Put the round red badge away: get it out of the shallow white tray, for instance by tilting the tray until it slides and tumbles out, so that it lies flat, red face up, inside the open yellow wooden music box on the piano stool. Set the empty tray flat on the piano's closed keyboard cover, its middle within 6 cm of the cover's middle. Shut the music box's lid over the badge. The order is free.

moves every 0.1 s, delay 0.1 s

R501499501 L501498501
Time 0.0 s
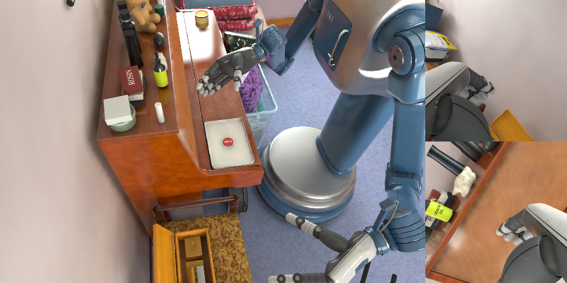C553 R507665437461520410419539544136t521485675i530648677m506649678r482650673l460647646e591721549 L546673298415537538538494592136t521515675i530352677m506351678r482350673l460353646e672715370

Li499500500m500502500
Li497500500m500527498r500515502l500503502
Li494500500m501563479r501559491l502531509
Li493500499m502576446r502583458l509576494
Lm503554440r503569425l510586454
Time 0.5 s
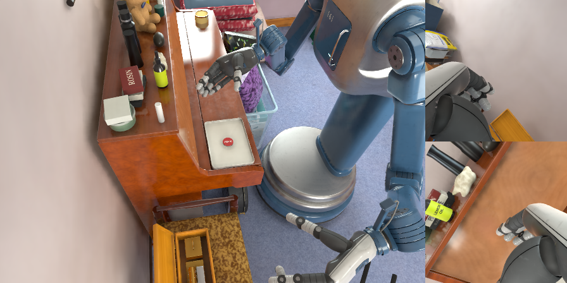C553 R507665437461520410419539544136t521485675i530648677m506649678r482650673l460647646e591721549 L546673298415537538538494592103t521516675i523355677m507428639r484428645l466413649e672715370

Lm502522458r502531435l506553436
Lm501505484l501513452
Lm500502491r501500492l499498479
Li500499500m500500493r501500497l501499492
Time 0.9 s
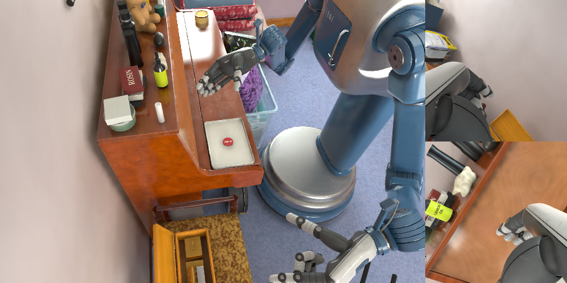C553 R507665437461520410419539544136t521485675i530648677m506649678r482650673l460647646e591721549 L546673298415537538538494592097t521516675i522357678m509438610r485443595l469445589e672715370

R500500503 L499500504499501500500t500497501i500502500
R499501505502499500500 L497500509497501499500t500493501i500506500
R498502511504497501500 L494502518495503498500t500490501i500509500
R496503518507496501500 L490504527492505497500t500490501i500509500
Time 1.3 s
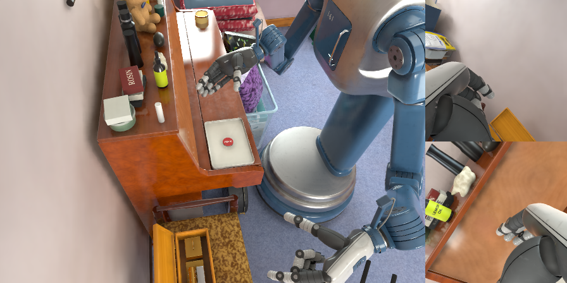C553 R506666439462523410418538544136t521484675i530648677m506649678r482650673l460647646e590721552 L544674302416540538540497591086t522508677i522363678m509438605r486443594l470445585e673715371

R496504523508495501500e483489531 L485506537489507496500t499490500i499509500
R497504524509494501500e483487533 L482507544487508495500t500490500i500510500
R498503520508495501500e487489527 L481508548486509494500t500489500i500511500
R500502513505497500500e491492517 L481509549485509494500t500490500i500511500
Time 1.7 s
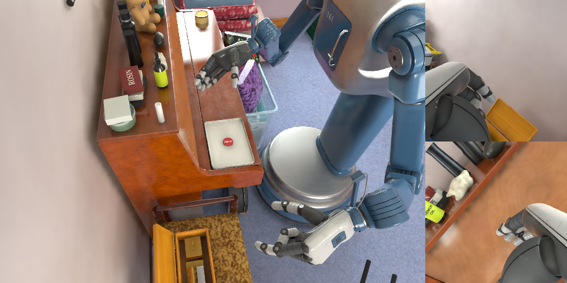C553 R505669448469534411415531542136t521484675i530648677m506649678r482650673l460647646e585716564 L536679322425555538552512585064t521494677i522378678m509438605r486443594l470445585e675715373

R500500507 L480509549485509494500t500489500i500510500
R500499503501500500500 L480509549485510494500t500490500i500510494
L480509549486510494500t500491499i500510487
L480509550486510494500t500491494i500505491
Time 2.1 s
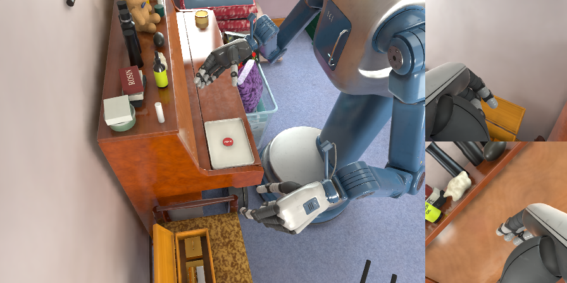C553 R505669449469535412415531542136t521484675i530648677m506649678r482650673l460647646e583715566 L529684340435568534563523574046t521483677i522392671m509438605r486443594l470445585e674716373

L479510549486510494500t500490487i500504491
L477513547486510494500t502492493i500503500l500500499
L477515545486510494500t500493505i501510499m500500497r500499497l500499497
L478515546487511493500t500503501i500500497m500500501r499500500l500499500
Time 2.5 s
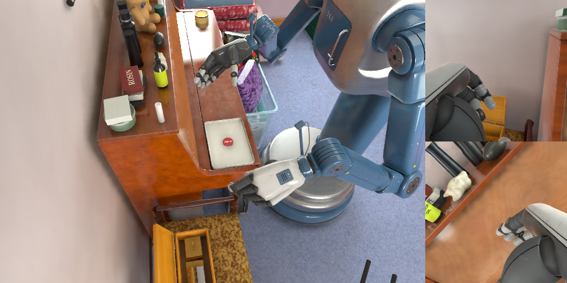C553 R505669449469535412415531542136t521484675i530648677m506649678r482650673l460647646e583715566 L520691359446580526574531559033t523472670i522398666m509438604r486443593l470445584e667717371

L481514547488511493500t499498492i500498500m500500501r500500501l500500501
L485514549488511493500t500491493i501504499m500500499r500500499l501500499
L489514551488512492500t500481493i502516496m500501495r500500496l501499496
L492513551489512491500t500503496i500498497m500500501r500500501l501500500
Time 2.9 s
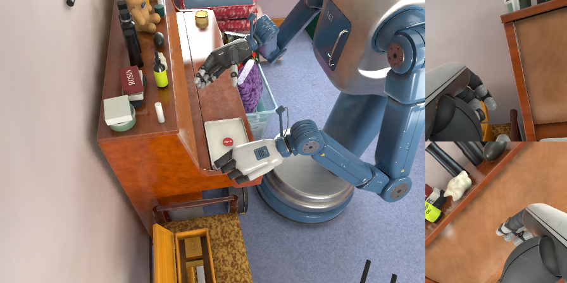C553 R505669449469535412415531542136t521484675i530648677m506649678r482650673l460647646e583715566 L514698379459589518586532540020t522462664i523405663m509438603r486443591l470444582e656718368

L496513551490512491500t500503499i500497500m500500501r500500501l500500501
L501512551491513490500t501506494i500496495m500499503r500500503l500500502
L505511551491513490500t503501493i501499494l500500501
L508511550492513489500t500505498i499495500
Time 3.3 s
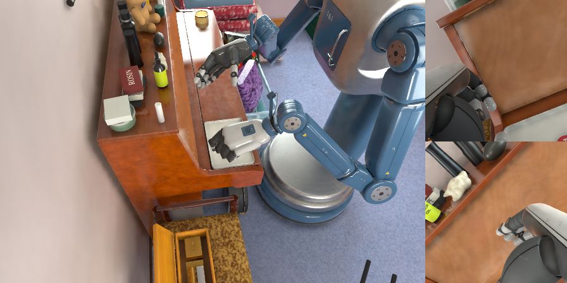C553 R505669449469535412415531542136t521484675i530648677m506649678r482650673l460647646e583715566 L515705403476597508596523518025t524466656i524401657m509438605r486443593l470444584e643719368

L511510546493512490500t498506503i498494505m500500501
L511507539494511491500
L508505529495508493500i500499501
L504504519498505495500t499500501
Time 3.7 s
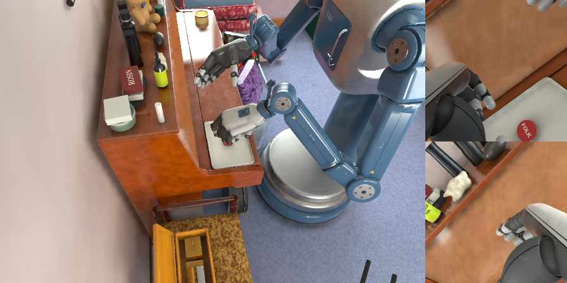C553 R505669450469535412415531542136t521484675i530648677m506649678r482650673l460647646e583715566 L519709417486599501599514504033t522472660i522396662m509438606r486443593l470444584e633719370

L502502509499503497500t500499500
L501500503
Lt501500500
hold
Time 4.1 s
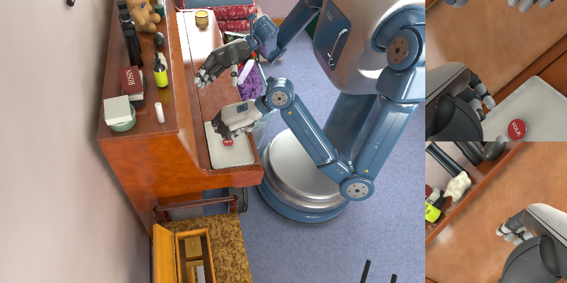C553 R505669450469535412415531542136t521484675i530648677m506649678r482650673l460647646e583715566 L519710419489599500599511501032t522471660i522396662m509438606r486443593l470444584e631719371

hold
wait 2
R502499500 L501498501
hold
hold
